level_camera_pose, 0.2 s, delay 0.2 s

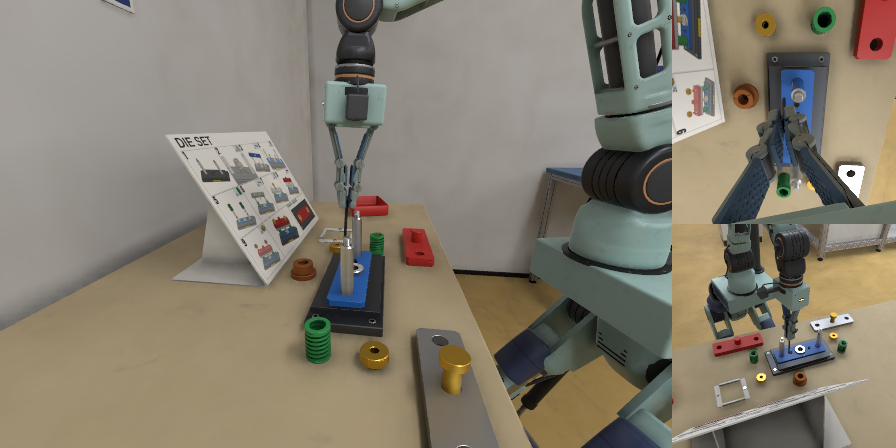R 19 116 526, -6 100 1, 99 6 10, 4. Base. Camera 272, 0 30 95, 100 1 0
R505529382494600501599506510004 B500500500

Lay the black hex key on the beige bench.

R502531401484599503564509576000
